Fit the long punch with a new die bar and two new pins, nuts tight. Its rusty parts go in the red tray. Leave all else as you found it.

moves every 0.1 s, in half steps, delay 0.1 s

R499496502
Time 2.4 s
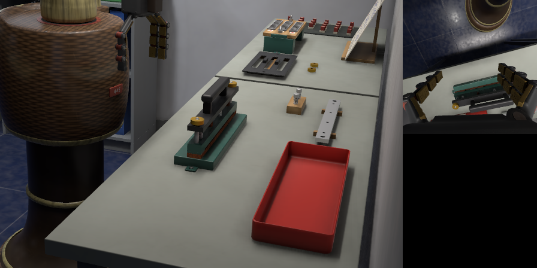C521 R471598612500600501549500587132e434452673

B502496500
B506486500
R498498499 B511472500
B515459499
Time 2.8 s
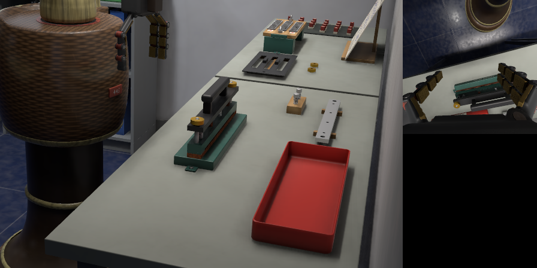C521 R471597609499600500549500587132e433452670

B519450499
B521445499
B522445499
B520449499
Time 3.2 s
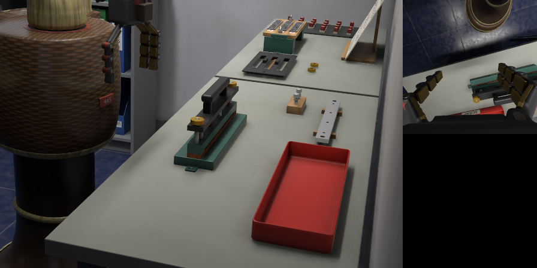C521 R466598585500600501549499587132e430452649

B517458499
B512469499
B507483500
hold
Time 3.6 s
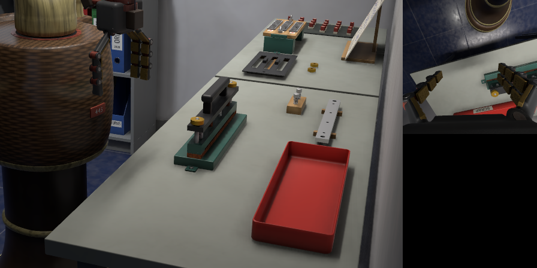C521 R463598567500600501550499587132e427451630

hold
hold
hold
hold
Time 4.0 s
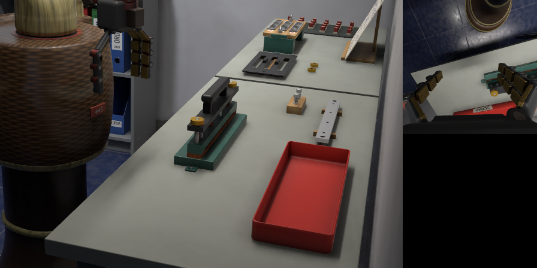C521 R464598568500600501550500587132e427451629

hold
hold
hold
R499484504500520500500
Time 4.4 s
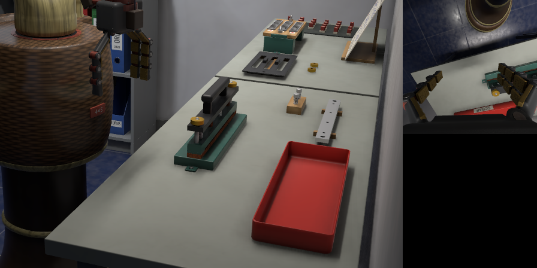C521 R464598567500600501550499587132e427452628

R499472502498546499500
R504460501498572499500
R507456504500590500460
R523464507500602500460
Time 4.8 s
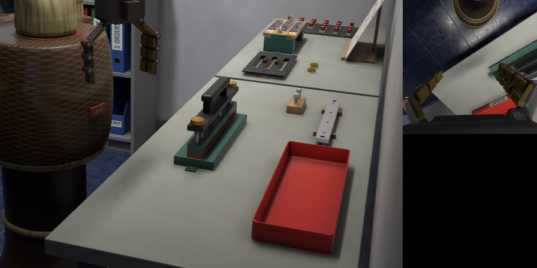C521 R464592567500600500579500561132e425450631

R539478510500606500460
R551488512501606498500
R555490511499606497500
R555490513499606497460
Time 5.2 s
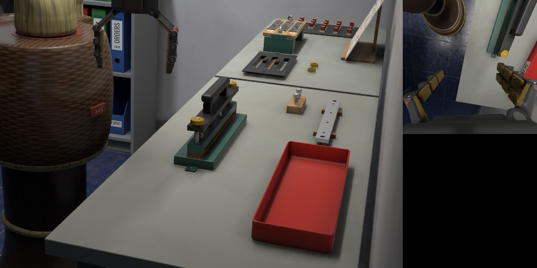C521 R473588569499600500599501487124e427449633

R554492515501606498460
R557492514501608498460
R557492512501608498460
R555492511499608496460
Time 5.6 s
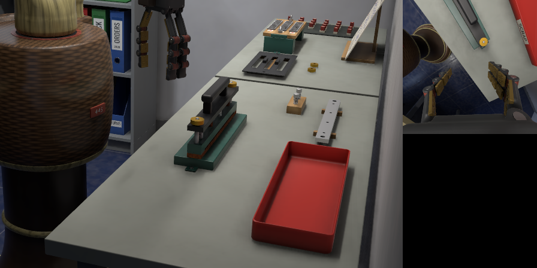C521 R485587571499600500560500420089e432450633

R553492512501606496460
R553490512501602498468
R549494511501596498500
R537504509499574497500
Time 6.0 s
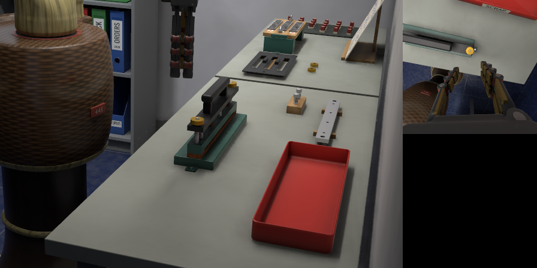C521 R497586573499600500488500401052e438452633

R523512507501548498500
R510508503501524498500
R502500501
hold
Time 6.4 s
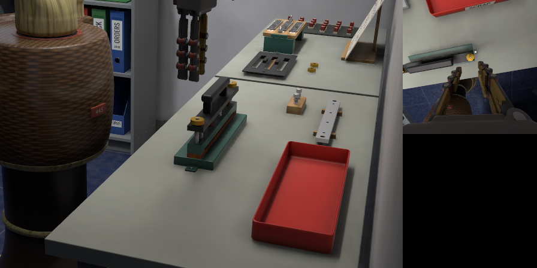C521 R502588574500600500458500409043e441454632

hold
hold
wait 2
R497494501
hold
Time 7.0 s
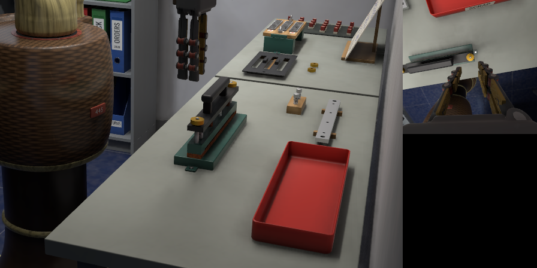C521 R502588574500600500458500409043e441454632

hold
hold
hold
R503516499499502502503
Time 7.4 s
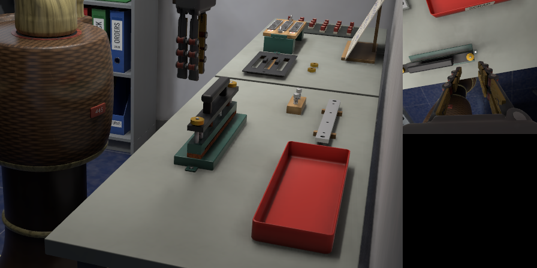C521 R501588574500600500458500409043e441453632

R505538497499506502500
R510566495500508500500
R511580493500510500500
R506580495500508500500
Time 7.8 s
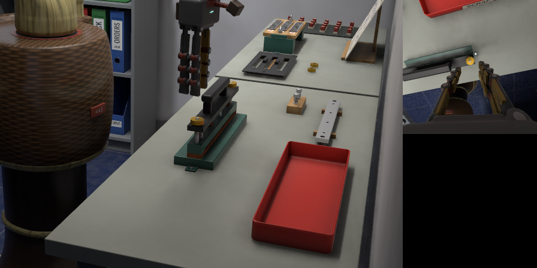C521 R503598573499600500454500411046e445457629

R503566497499504497500
R497546501499502497500
R497526501
R497508501
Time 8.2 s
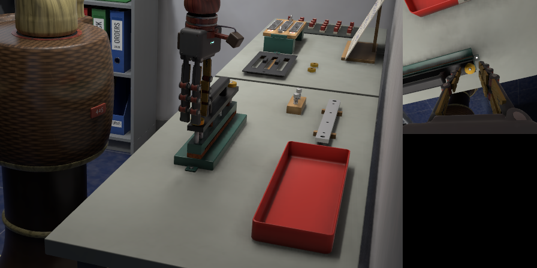C521 R504611573499600500451500413046e451465623

hold
R499498502
hold
R499498502500500500471
R500500500
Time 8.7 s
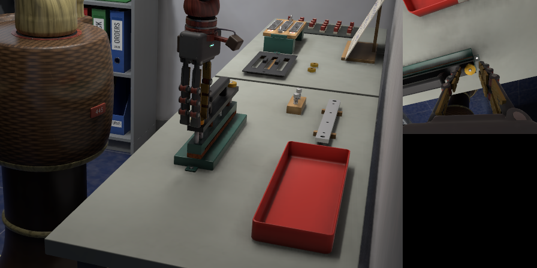C521 R504612573500600500451500413046e452466622

R500502500
hold
R497498501500492500500
R497496501500450500500
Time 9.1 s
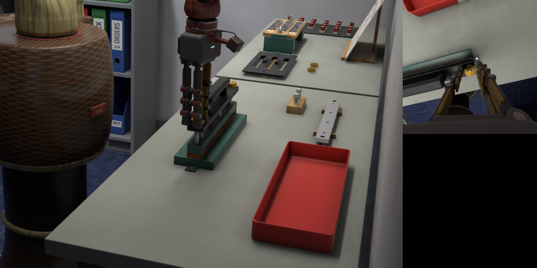C521 R504613573500600500452500412032e452466622

R497496501500406500500
R497496501500384500500
R500496500500378500500
R502496501498378499500
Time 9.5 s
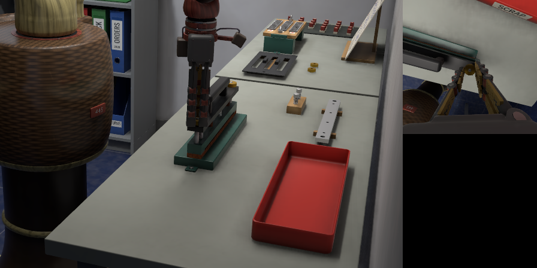C521 R504613572500600500516500401027e452466622

R503496503498376499500
R501496503500376500500
R501496504500378500500
R501496504500378500500
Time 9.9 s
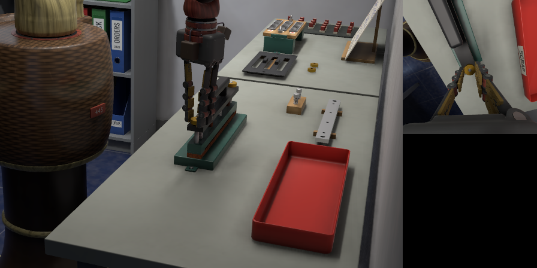C521 R504613572500600500587500451027e452466622

R500496506500378500500
R500496506499378502500
R498496506499378502500
R498496506499378502500
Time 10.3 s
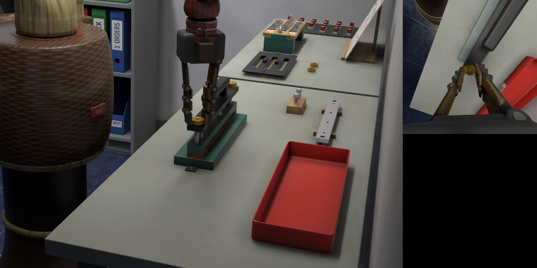C521 R504613572500600500593500538027e452466622

R498496506499380502500
R496496505499380502500
R496496505499378502500
R497496503499378502500
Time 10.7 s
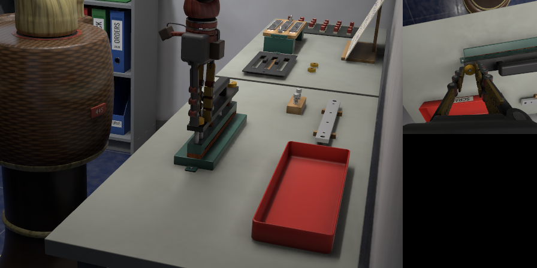C521 R505613572501600500529500596027e452466622

R497496503497378501500
R495496503497378501500
R496496501497378501500
R496496501497378501500
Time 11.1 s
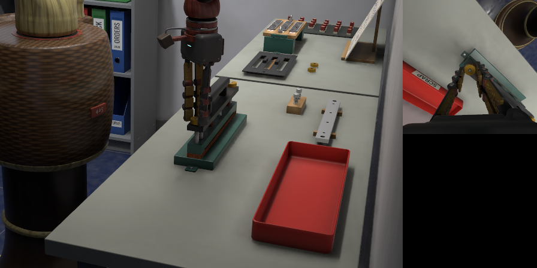C521 R505613573500600501443500582027e452466622

R496496501497380501510
R498496499497380501500
R498496499497386501500
R498496499497428501500
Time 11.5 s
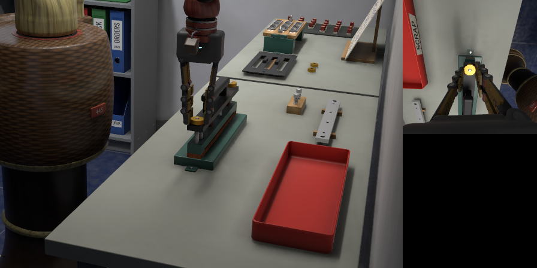C521 R504613573500600500400500508027e452466622

R499496497498480499500
R500498500500544500500
R497498501500596500500
R497496501500618500500
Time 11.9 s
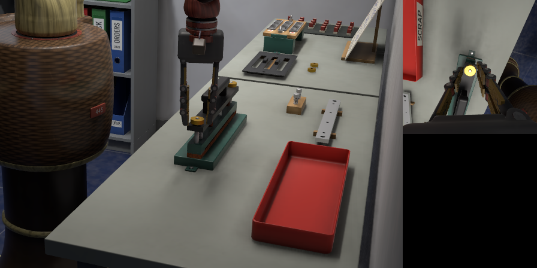C521 R504613573500600500401500510037e452466622

R497496501501620498500
R499496502501622498500
R499498502500622500500
R499496502500622500500
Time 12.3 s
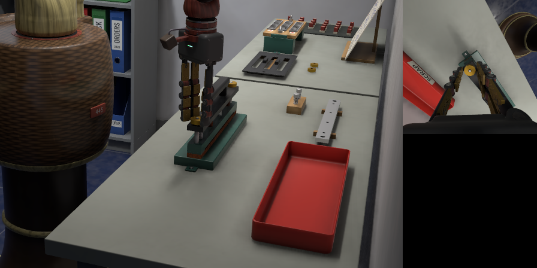C521 R504613573500600500446500584037e452466622

R497496501500620500500
R497496501501620498500
R497498501501622498500
R497498501500622500500
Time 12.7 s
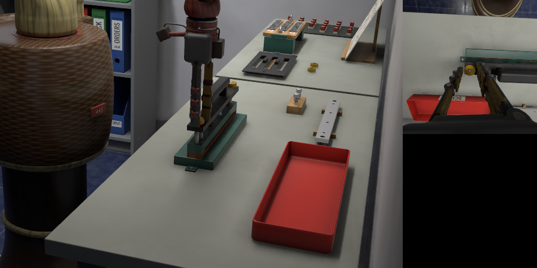C521 R504613573500600500531500595037e452466622

R497496501500622500500
R499496502501620498500
R499496502501620498500
R497498501500622500500
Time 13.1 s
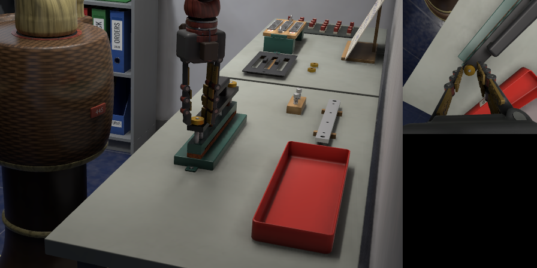C521 R504613573500600500594500535037e452466622

R497498501500622500500
R497496501501620498500
R499496502501620498500
R499496502501622498500
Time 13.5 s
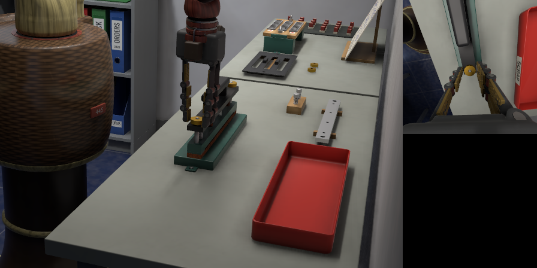C521 R504613573500600500586500449037e452467622

R499498502500622500500
R497496501500622500500
R497496501500620500484
R497496501499620497500
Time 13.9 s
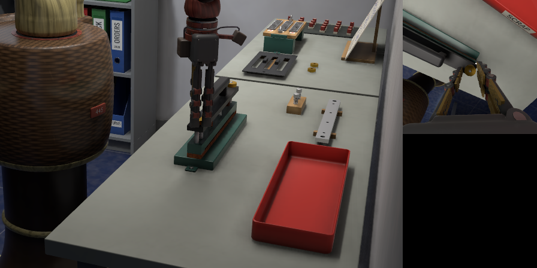C521 R504613573499600500514500401037e452467622

R499498502499614497500
R499496502500572500500
R500496500500518500500
R500496500500454500500
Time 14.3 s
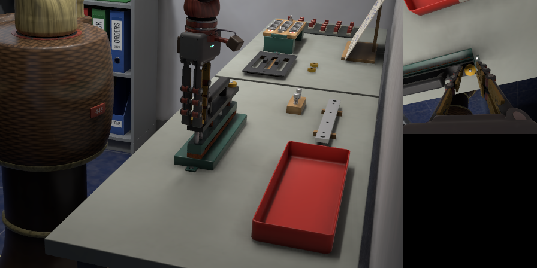C521 R504613573500600500452500412033e452467622

R497498501500406500500
R497498501499384502500
R497498501499378502500
R497498501500378500492
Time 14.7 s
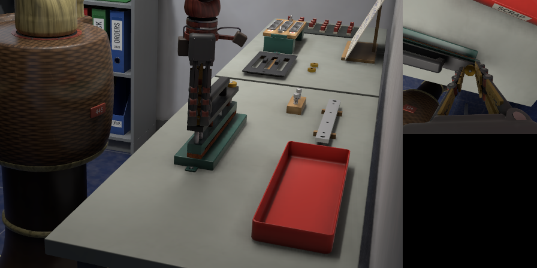C521 R504613573499600500517500401027e452467622

R497496501500378500500
R498496499500378500500
R498496499499378502500
R500496500499380502500
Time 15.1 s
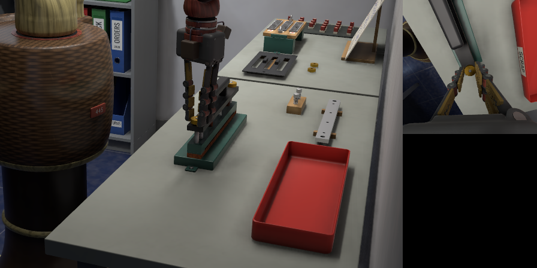C521 R504613573500600500588500452027e451466622

R500496500499380502500
R500496500500378500500
R500496500500378500500
R500496500499378502500
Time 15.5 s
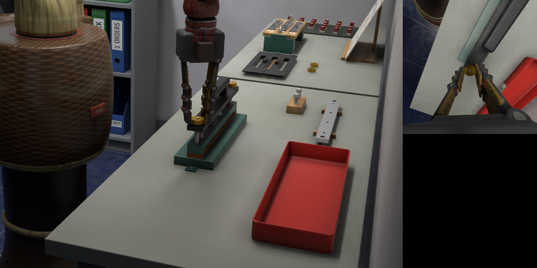C521 R504613573500600500593500538027e451467622

R501496503499378502500
R501496503497380501500
R501496503498380499500
R501496503500378500500
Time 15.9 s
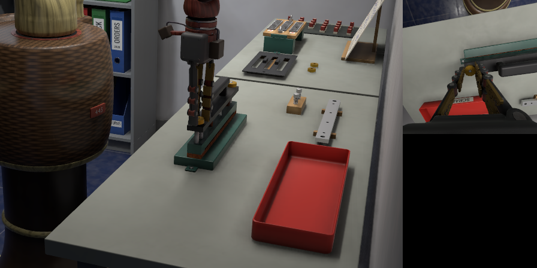C521 R504613572500600500529500596027e452467622

R501496503499378502500
R501496504498378499500
R501496504500378500500
R499496504500378500500
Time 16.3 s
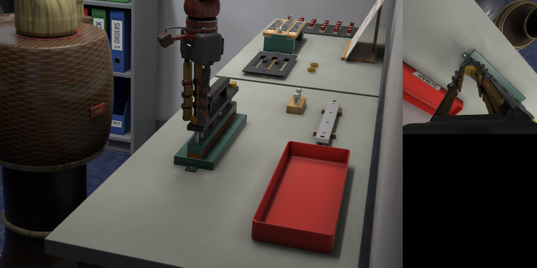C521 R504613572500600500443500582027e452467622

R499496504500380500510
R499496504500380500500
R499496504500386500500
R499496504500428500500
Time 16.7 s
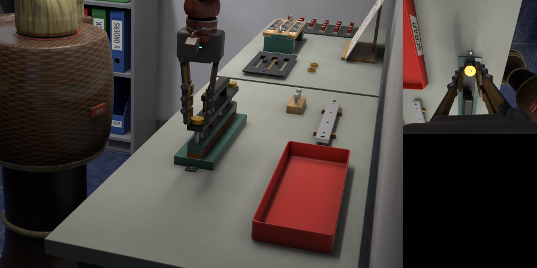C521 R504613572500600500400500508027e451467622

R499496504500472500500
hold
hold
R497498501
